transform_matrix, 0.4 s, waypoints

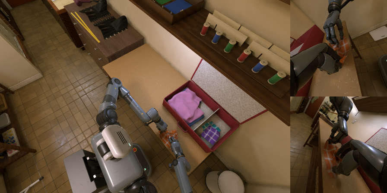R 421 -70 29, 15 40 -90, 30 85 43, 40, tips 17 19 124, 26 75 125, 6 75 125, -13 40 66. L 404 66 35, -3 0 -100, -45 89 1, 0, tips 18 -43 121, 24 -57 125, 6 -52 123, -14 -43 56. Base. Camera 132 -132 1218, 24 40 -88, 86 -51 0
right matrix: -0.944 0.297 0.146 0.421 0.331 0.854 0.402 -0.070 -0.005 0.428 -0.904 0.029; gripper: 0.040; thumb: 0.017 0.019 0.124; index: 0.026 0.075 0.125; middle: 0.006 0.075 0.125; ring: -0.013 0.040 0.066
left matrix: -0.894 -0.447 -0.031 0.404 -0.447 0.894 -0.005 0.066 0.030 0.010 -0.999 0.035; gripper: 0.000; thumb: 0.018 -0.043 0.121; index: 0.024 -0.057 0.125; middle: 0.006 -0.052 0.123; ring: -0.014 -0.043 0.056
base: 0.000 0.000 0.000

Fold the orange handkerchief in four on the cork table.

right matrix: -0.944 0.297 0.145 0.404 0.330 0.854 0.402 -0.072 -0.005 0.428 -0.904 0.027; ring: -0.014 0.040 0.066
left thumb: 0.022 -0.069 0.108; index: 0.022 -0.037 0.117; middle: 0.006 -0.038 0.115; ring: -0.013 -0.042 0.057
